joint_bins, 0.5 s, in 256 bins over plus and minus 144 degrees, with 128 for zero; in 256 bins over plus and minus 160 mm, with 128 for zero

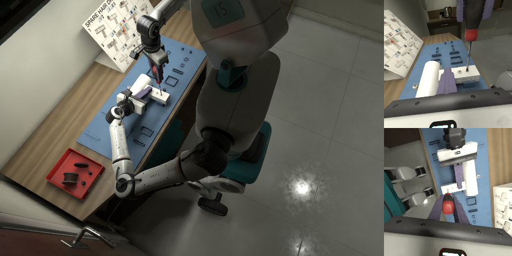R joints 118 26 -99 105 -65 87 13, 391 -69 220, 0 0 -100, 90 -44 0, 29. L joints 57 33 -71 91 -65 48 -63, 453 -67 84, -7 -89 -45, -100 8 0, 0. Torso joints 330. Base. Camera 3 500 1091, 16 -41 -90, -93 -37 0

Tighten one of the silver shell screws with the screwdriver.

133 127 122 128 132 124 172 0 128 128 128 128 128 128 128 1 128 128 128 128
